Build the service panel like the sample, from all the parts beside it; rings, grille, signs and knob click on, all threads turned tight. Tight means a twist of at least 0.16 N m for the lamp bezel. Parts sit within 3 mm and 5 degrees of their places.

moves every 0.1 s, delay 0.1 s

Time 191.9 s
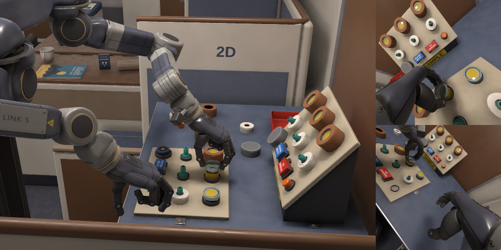C527 R478646434500600500596500527068t515505624i524588626m506588626r490540566l478539559e399564378 L518663504499600500400499508036t515479624i524429626m506428625r490458556l478458551e484611585

L499503501
L499506501
L499507501
L499508500
L499508500
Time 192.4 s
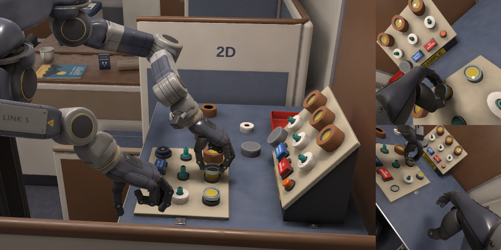C527 R478646434500600500596500527068t515505624i524588626m506588626r490540566l478539559e399564378 L518666504499600500400499508036t515479624i524429626m506428625r490458556l478458551e483612585

L499506501
L499503501
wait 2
Lt501493499i500504499m500504499
L499499501t501500500i500501500m500501500
Lt500502500i500498500m500498500
Lt500502500i500497500m500497500
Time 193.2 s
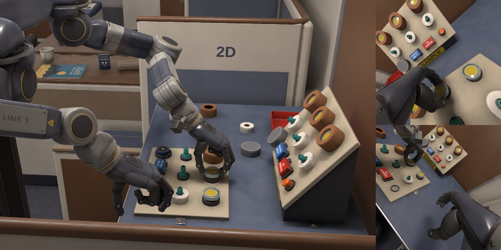C527 R478646434500600500596500527068t515505624i524588626m506588626r490540566l478539559e399564378 L518668504499600501400499508037t515480624i524428625m506428625r490458556l478458551e483614585

Lt500503500i500496500m500496500
L500497501t500507500i500491500m500492500r500501502l500501501
L503488505500499499500t500515500i500484500m500485500r501503503l501503503
L507480511500497499500t500521500i500478500m500478500r500501506l500502504e502489507
L516481524500492500500r500501504l501502506e499488512
